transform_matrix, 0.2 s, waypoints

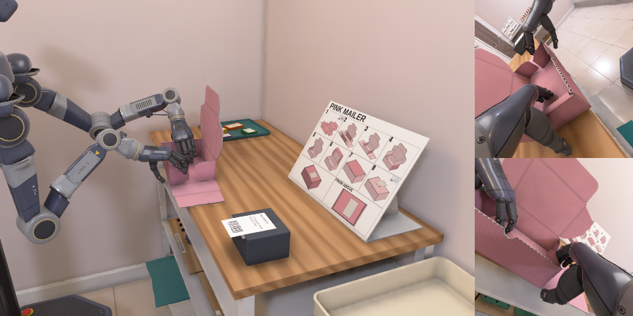R 511 -91 895, 40 -3 -92, 91 -6 40, 62, tips 15 8 125, 21 85 126, 4 86 125, -12 86 122, -27 86 110. L 589 118 867, 11 1 -99, 5 100 2, 96, tips 15 12 123, 21 -106 124, 4 -106 125, -12 -107 121, -28 -104 102. Base. Camera 300 -1234 1419, 33 86 -38, 93 -36 0
right matrix: 0.069 0.914 0.400 0.511 0.998 -0.064 -0.026 -0.091 0.002 0.401 -0.916 0.895; gripper: 0.062; thumb: 0.015 0.008 0.125; index: 0.021 0.085 0.126; middle: 0.004 0.086 0.125; ring: -0.012 0.086 0.122; little: -0.027 0.086 0.110
left matrix: -0.993 0.048 0.105 0.589 0.050 0.999 0.015 0.118 -0.104 0.020 -0.994 0.867; gripper: 0.096; thumb: 0.015 0.012 0.123; index: 0.021 -0.106 0.124; middle: 0.004 -0.106 0.125; ring: -0.012 -0.107 0.121; little: -0.028 -0.104 0.102
base: 0.000 0.000 0.000

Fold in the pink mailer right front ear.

right matrix: 0.069 0.935 0.348 0.502 0.998 -0.065 -0.024 -0.065 0.000 0.349 -0.937 0.896; gripper: 0.063; index: 0.021 0.087 0.126; middle: 0.004 0.087 0.125; little: -0.028 0.089 0.109
left matrix: -0.994 0.054 0.090 0.587 0.059 0.997 0.059 0.119 -0.087 0.064 -0.994 0.855; middle: 0.006 -0.108 0.127; little: -0.028 -0.104 0.103
